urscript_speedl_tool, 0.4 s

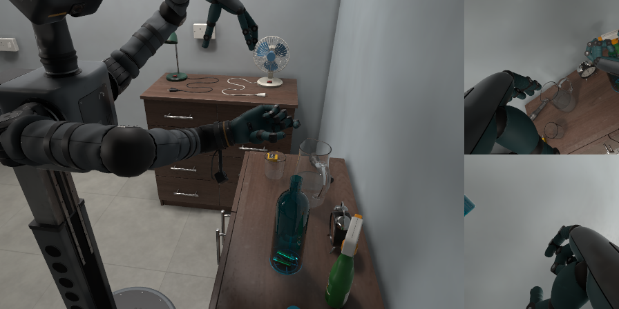R 131 308 604, 74 -33 -59, 63 1 78, 29, tips 16 16 107, 16 77 107, 6 43 74, -10 40 66, -21 39 60. L -9 179 821, 0 100 0, -99 0 15, 96, tips 15 12 123, 21 -106 124, 4 -106 125, -13 -107 122, -28 -104 102. Camera 715, 0 52 85, 100 0 0

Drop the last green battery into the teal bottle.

speedl(in_tool([-0.002, 0.001, 0.001, 0.00, 0.00, 0.00]), a=5) # right
rq_move(178) # right
set_thumb([0.000, 0.000, 0.000]) # right
set_index([0.000, 0.000, 0.000]) # right
set_middle([0.000, 0.000, 0.000]) # right
set_ring([0.000, 0.000, 0.000]) # right
set_little([0.000, 0.000, 0.000]) # right
speedl(in_tool([0.000, 0.000, 0.000, 0.00, 0.00, 0.00]), a=5) # left
rq_move(0) # left
set_thumb([0.000, 0.000, 0.000]) # left
set_index([0.000, 0.000, 0.000]) # left
set_middle([0.000, 0.000, 0.000]) # left
set_ring([0.000, 0.000, 0.000]) # left
set_little([0.000, 0.000, 0.000]) # left
